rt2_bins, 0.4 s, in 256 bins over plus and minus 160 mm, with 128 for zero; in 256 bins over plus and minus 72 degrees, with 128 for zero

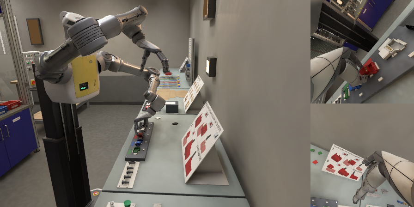R 541 -24 1334, 0 0 -100, 100 0 0, 104, tips 9 -10 133, 25 112 135, 7 113 135, -11 113 131. L 388 127 897, 6 -34 -94, 97 24 -3, 10, tips 16 -33 133, 16 -71 135, 7 -48 68, -11 -47 60. Base. Camera 878 -980 1475, -31 90 -30, 95 32 -3

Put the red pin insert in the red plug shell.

0 128 128 128 128 128 128 0 128 128 128 128 128 128 128 128 128 128 128 128 127 128 123 128 129 129 255 128 128 128 128 128 128 128 128 128 128 128 128 128 128 128
